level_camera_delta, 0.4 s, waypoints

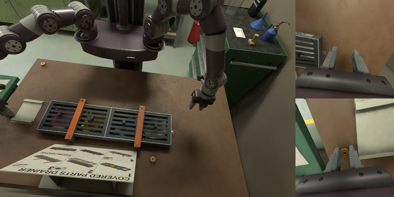R -708 791 361, -1 100 0, 100 1 -9, 27. L 308 666 376, 0 100 0, 100 0 -9, 42. Base. Camera 812, 7 85 53, 100 -8 0

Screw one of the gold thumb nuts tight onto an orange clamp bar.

R505465510500501500490 L500500500 B500501500
